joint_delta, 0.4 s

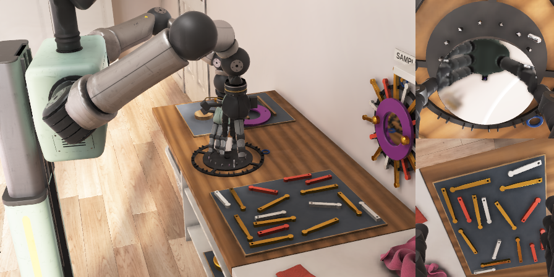R joints 126 20 -114 109 -69 28 87, 479 -74 269, 0 0 -100, 0 100 0, 126, tips 0 -75 145, 23 74 147, 0 74 147, -23 74 147. L joints 101 54 -120 101 -67 3 10, 509 335 66, 0 -2 -100, 60 80 -1, 105, tips 0 64 145, 23 -79 144, 0 -59 147, -23 -79 144. Torso joints 703. Base. Camera 261 -1416 939, 9 90 -43, 99 -12 -4

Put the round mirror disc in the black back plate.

L476490497487518485498485t500479502i500500500m500529500r500500500
